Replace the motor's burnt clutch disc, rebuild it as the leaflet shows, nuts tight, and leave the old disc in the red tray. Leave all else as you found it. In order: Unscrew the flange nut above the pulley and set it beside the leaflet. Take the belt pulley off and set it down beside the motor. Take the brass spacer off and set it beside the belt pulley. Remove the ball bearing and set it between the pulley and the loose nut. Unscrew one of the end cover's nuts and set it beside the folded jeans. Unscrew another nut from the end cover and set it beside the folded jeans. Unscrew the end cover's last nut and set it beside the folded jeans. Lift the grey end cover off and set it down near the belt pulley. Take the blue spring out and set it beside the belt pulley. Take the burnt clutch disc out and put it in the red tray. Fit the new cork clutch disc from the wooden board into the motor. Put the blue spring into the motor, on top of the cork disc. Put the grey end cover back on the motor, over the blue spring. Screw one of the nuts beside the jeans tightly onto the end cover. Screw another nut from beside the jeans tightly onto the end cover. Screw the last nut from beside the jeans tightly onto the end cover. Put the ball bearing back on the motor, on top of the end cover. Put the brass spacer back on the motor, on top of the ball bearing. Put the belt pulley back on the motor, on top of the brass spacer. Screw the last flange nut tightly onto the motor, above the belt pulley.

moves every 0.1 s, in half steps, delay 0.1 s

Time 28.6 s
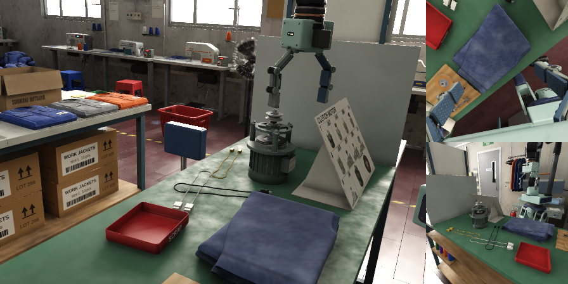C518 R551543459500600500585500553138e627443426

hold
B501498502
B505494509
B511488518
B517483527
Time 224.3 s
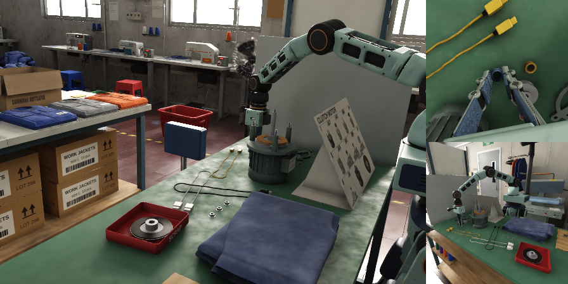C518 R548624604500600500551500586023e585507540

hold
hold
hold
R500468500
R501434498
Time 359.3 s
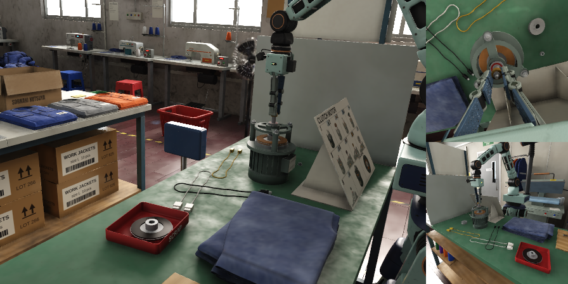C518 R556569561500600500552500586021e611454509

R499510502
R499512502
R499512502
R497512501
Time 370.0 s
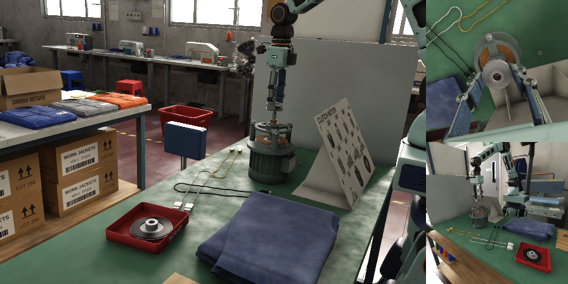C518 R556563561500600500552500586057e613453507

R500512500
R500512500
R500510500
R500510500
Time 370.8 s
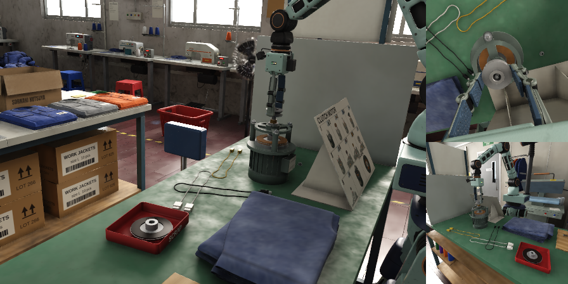C518 R556568561500600500552500586057e611454508

R500510500
R500510500
R500510500
R500510500
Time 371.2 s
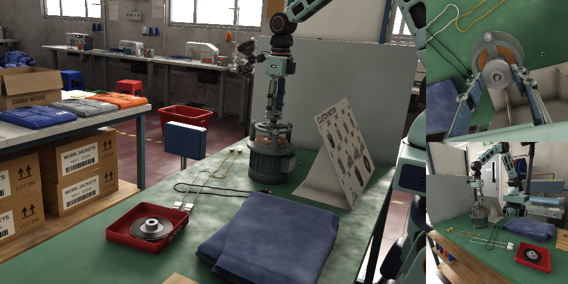C518 R556570561500600500552500586057e611454509

hold
hold
R500502500500500500514
hold
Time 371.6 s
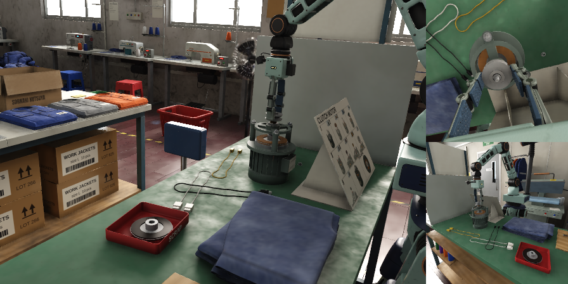C518 R556571561500600500552500586057e610455509

hold
hold
R500496500
R500468500
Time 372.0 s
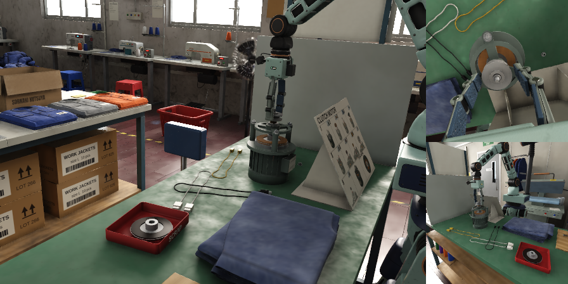C518 R556571561500600500552500586071e610455509

R500440500500496500500
R504438502500484500500
R508454506500470500460
R513472515500464500460
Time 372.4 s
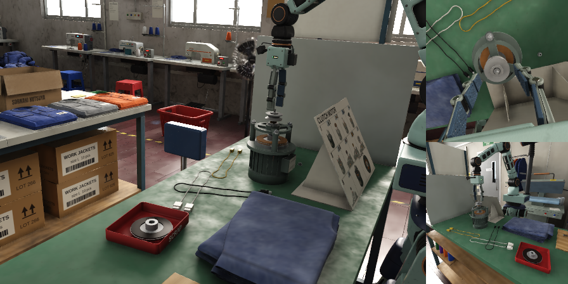C518 R556562561500600500547500588071e613452507

R519484520501462498460
R527494526499462497462
R533498529498462499500
R534500530500464500500
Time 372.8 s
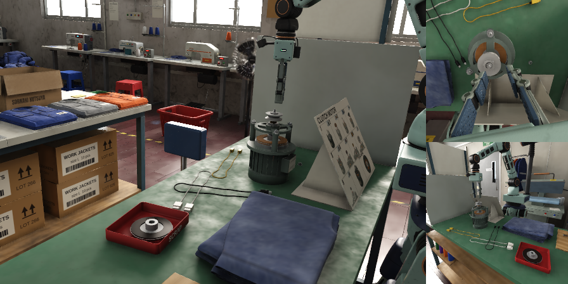C518 R560557565500600500521500598034e617452508

R534500530500464500500
R534502532500462500500
R534504532500462500500
R534504532500464500500
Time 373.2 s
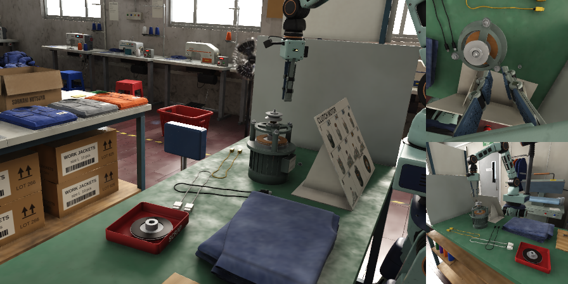C518 R568558572500600500493500600023e620452510

R534504532500464500500
R534506532500462500500
R532508531500462500500
R533508529501464498500
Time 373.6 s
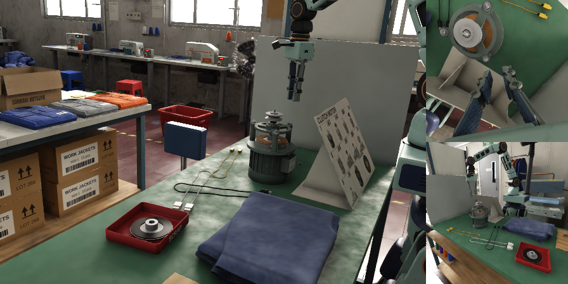C518 R575559579500600500465500594023e623452514

R533510529501464498500
R532512531500462500500
R532512531500462500500
R532512531502464501500
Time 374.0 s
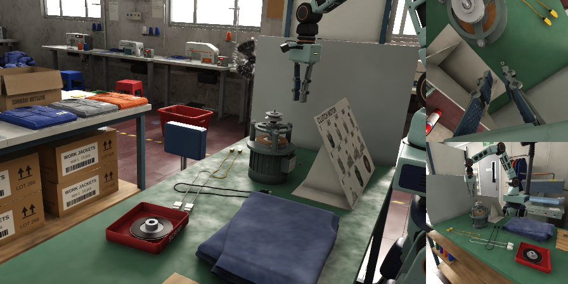C518 R582561585500600500440501580023e625454518

R533512529502464501500
R533516529500462500500
R529520527500464500500
R520532518500478500500
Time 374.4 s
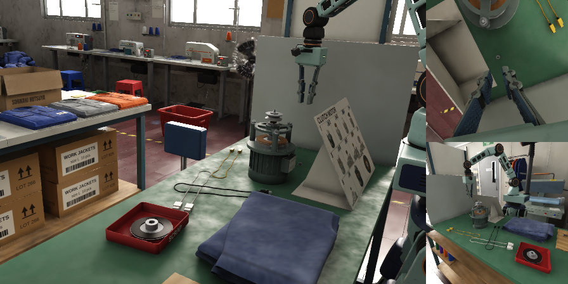C518 R589564592500600500420500560023e628456522

R509542509500490500500
R503530504
hold
hold
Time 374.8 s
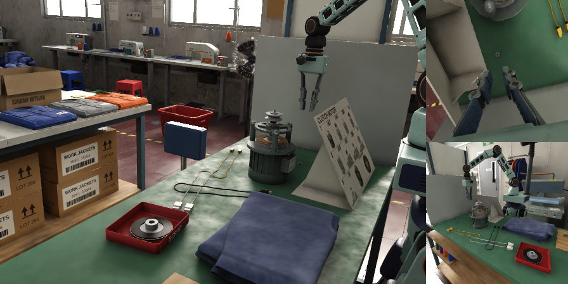C518 R592571594500600499414500551023e629458527

hold
R500526500
R500552500
R499564502
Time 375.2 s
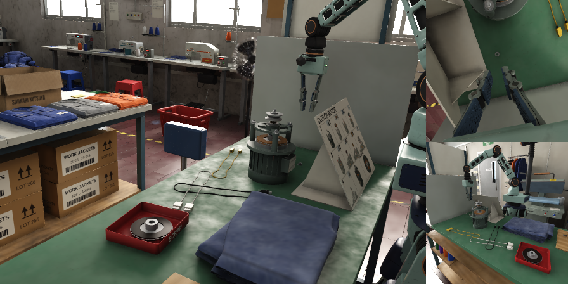C518 R592573594500600500414500551023e629459527

R500564500
R500564500
R500564500
R500566500
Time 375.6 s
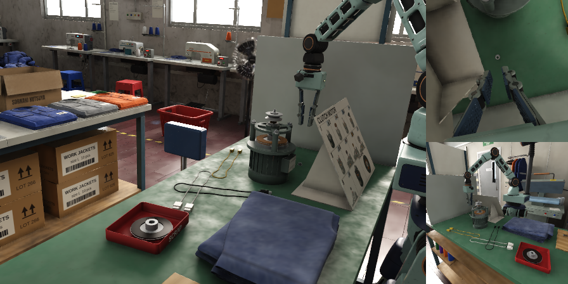C518 R592587594500600500414500551023e627464533

R500566500
R500564500
R498564499
R500566500
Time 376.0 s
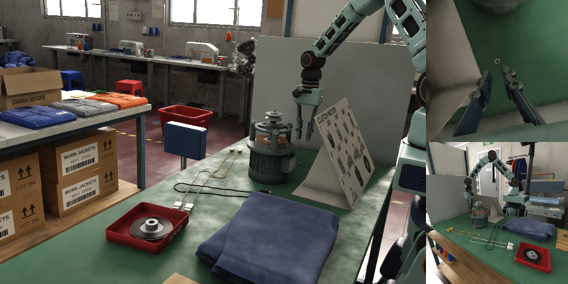C518 R592601594500600499414500552023e624470539

R500564500
R500556500
R500548500
R500528500
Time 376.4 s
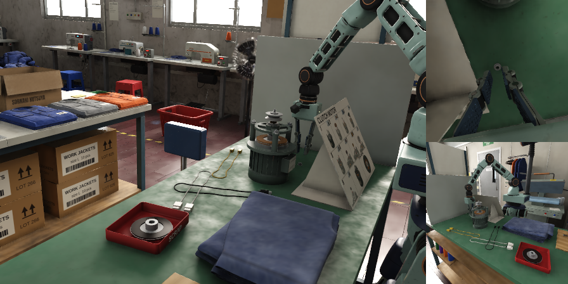C518 R592615594500600500414500552023e621478545

hold
hold
hold
hold
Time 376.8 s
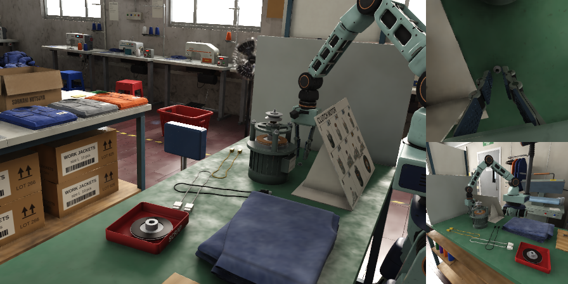C518 R592618594500600500414500552023e621480547

R499518502
R499534502
R499536502
R499524502
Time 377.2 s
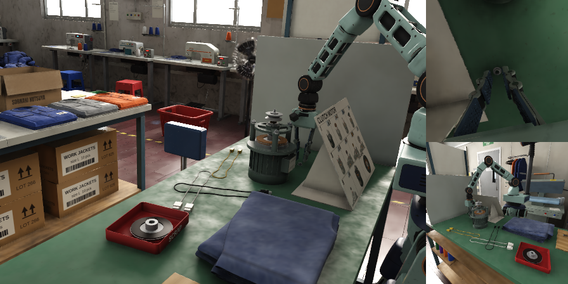C518 R592622594500600500414500552023e620482548

hold
hold
R500500500500500500477
hold
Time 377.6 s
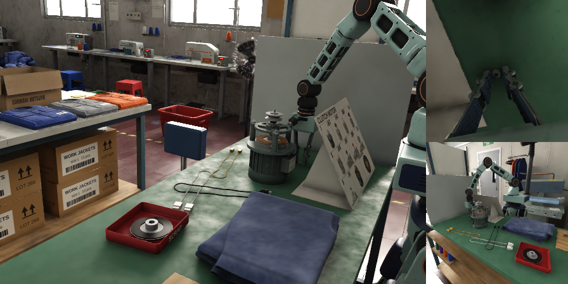C518 R592625595500600500414500552023e619485549

hold
hold
hold
hold
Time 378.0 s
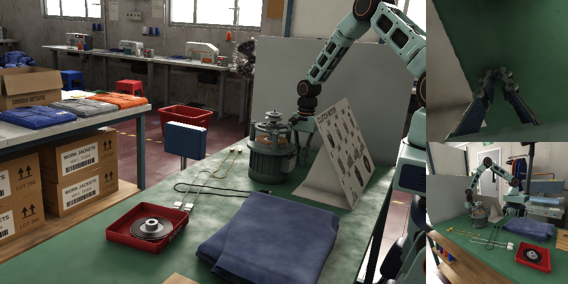C518 R592625595500600500414500552012e619485549

hold
hold
R500468500
R499432497500498500500
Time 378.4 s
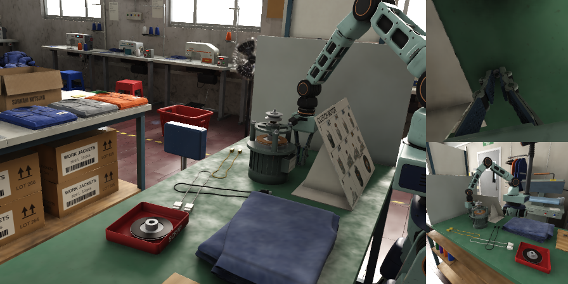C518 R592625595500600500414500552012e619485549

R491408491500494500500
R482402482500492500500
R476398477498492499500
R472398471498490499500
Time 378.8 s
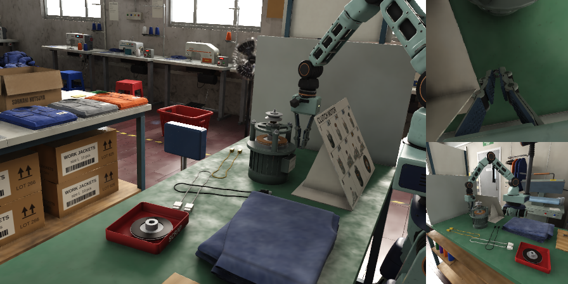C518 R589605592500600501412499548012e622473541

R470400470498490499500
R467400471498490499500
R467402471498492499500
R466404468498492499500
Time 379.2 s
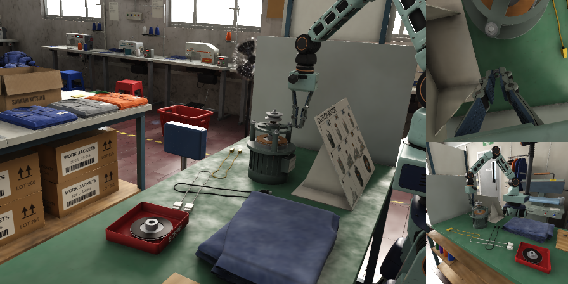C518 R582583586500600500409500541012e625461530

R460408463500490500500
R453416455500490500500
R443430448498490499500
R436442440498490499500
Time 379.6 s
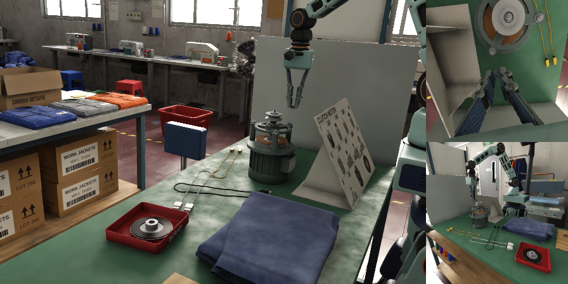C518 R573563577500600501406500535012e626454519

R429462435498492499500
R428484432500492500500
R446512452500492500500
R468532474499492502500
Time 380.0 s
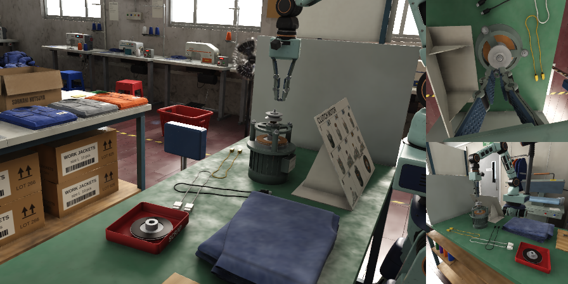C518 R558557563501600501404500528012e622452512

R487528489
hold
hold
hold
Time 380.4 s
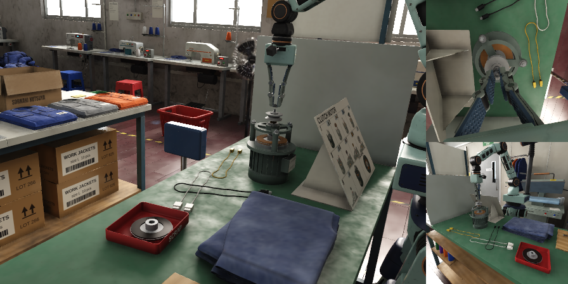C518 R556561561500600500403500526012e620453513

hold
R500504500
R498510499
R498512499
R500512500
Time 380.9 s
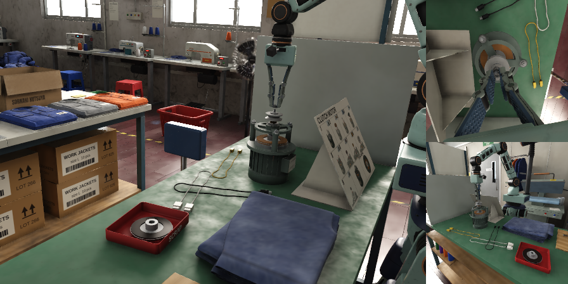C518 R556562561500600500403500526012e619453514

R500512500
R500512500
hold
R501502503
